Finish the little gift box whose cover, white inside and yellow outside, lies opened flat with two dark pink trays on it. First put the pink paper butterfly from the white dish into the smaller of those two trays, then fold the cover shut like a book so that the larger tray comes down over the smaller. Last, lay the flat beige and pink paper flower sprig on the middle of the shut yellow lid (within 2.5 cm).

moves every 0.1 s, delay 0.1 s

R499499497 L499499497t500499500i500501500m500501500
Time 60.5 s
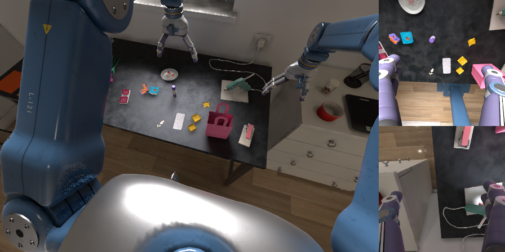C561 R596625357500600500404500528126t500425646i512574647m488574647e574530282 L488604389500600500596500472126t500575645i512426647m488426647e464522309

R500498499 L498499500501502500500t500488500i500512500m500512500
L496503504502506501500i500512500m500512500
L494507507502511502500t500489500i500511500m500511500
R499499497 L492509510503515502500t500493499i500511499m500511499
L490511511504517502500t500494500i500511500m500511500
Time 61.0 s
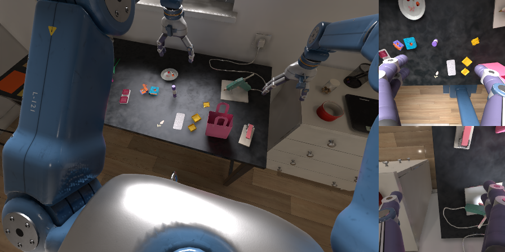C561 R596625357500600500404500528126t500425646i512574647m488574647e574530283 L486606392499600502592502461106t500562646i512439647m488439647e464524310

L489510512504518503500t500494500i500511500m500511500
L489511513504518503500t500494500i500512500m500512500
L489512513504518503500t500493500i500512500m500512500
L489513512504518503500t500492500i500512500m500512500
L489512511504518503500t500491500i500512500m500512500
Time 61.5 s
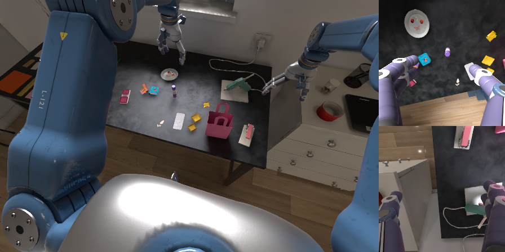C561 R596625357500600500404500528126t500425646i512574647m488574647e574530282 L481612401496599509574510433079t500553646i512457647m488457647e462529315

L488513511504518503500t500491500i500512500m500512500
L488512510504518502500t500491500i500512500m500512500
L489513510504518502500t500491500i500512500m500512500
L489513510503518503500t500489500i500512500m500512500
L488514510503518503500t500488500i500510500m500510500
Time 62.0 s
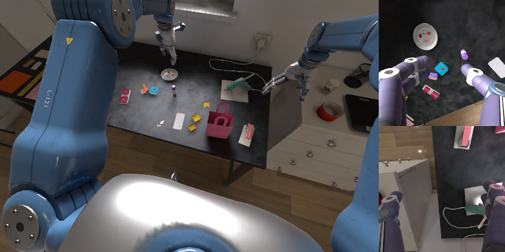C561 R596625357500600500404500528126t500425646i512574647m488574647e574530282 L476619409496598518546517413048t500539646i512474647m488474647e460534318

R499499498 L488514509503518503500t500488500i500505500m500505500
L488516507503518503500t500487500i500504500m500504500
L487517506503518503500t500493500i500501500m500501500
L487517505502518502500t500494498i500507498m500507498
L488518504501519503500t500495500i500501500m500501500
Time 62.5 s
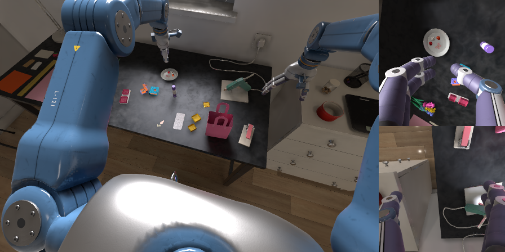C561 R596625357500600500404500528126t500425646i512574647m488574647e574530282 L470626418498597525514525404024t500523646i512482647m488482647e457542322

L488518503502518503500t500493498i500505499m500505499
L489519500501516502500t500497501i500498501m500498501
L490516497500513502500
L491513493500511502500t500501501
L494510488499507501500
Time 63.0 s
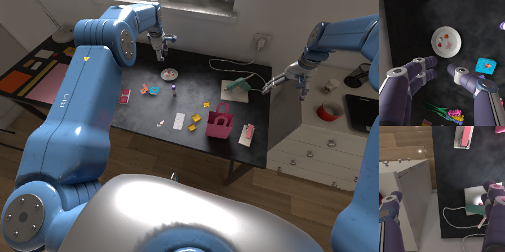C561 R596625357500600500404500528126t500425646i512574647m488574647e574530282 L466631426503595530484530406017t500518646i512484647m488484647e454553326

Li500499500m500499500
L498507483
hold
hold
hold
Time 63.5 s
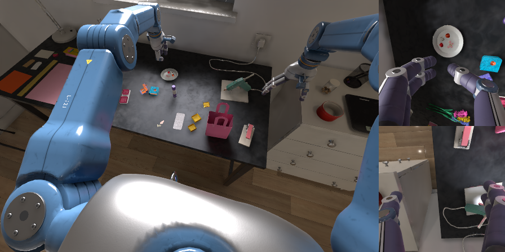C561 R596625357500600500404500528126t500425646i512574647m488574647e574530282 L465632427504595530480531407018t500518646i512483647m488483647e453556327

hold
hold
L497505482
L497504482
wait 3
R499501497 L497510482
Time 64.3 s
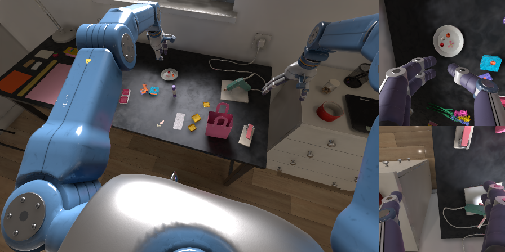C561 R596625357500600500404500528126t500425646i512574647m488574647e574530283 L465631427504595531481531407018t500518646i512483647m488483647e453555327

R499507497e504533513 L497515483e504540505
R499516497e504541513 L497522483e505548504
R499523498e504547513 L498529484499500500500e505555504
R500524498e504548513 L498529485e505556504
R500522498e504547512 L498527485e505556504
